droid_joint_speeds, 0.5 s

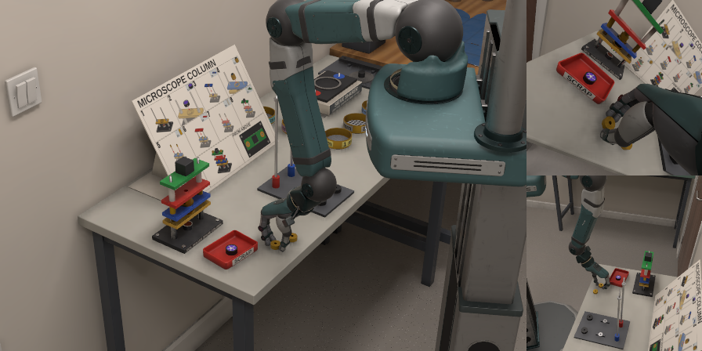R joints 39 97 105 -58 0, 344 -210 17, 0 0 -100, 78 -63 0, 23, tips 15 26 124, 24 65 126, 7 65 126. Torso joints 922. Base. Camera 172 1423 1220, 10 -84 -53, -99 -12 0

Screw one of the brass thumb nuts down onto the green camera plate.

[0.00, 0.00, 0.00, 0.00, 0.00, 0.97, 0.001, 0.011, -0.002, -0.002, -0.009, -0.002, -0.001, -0.008, -0.002, 0.000, 0.000, 0.000, 0.000]
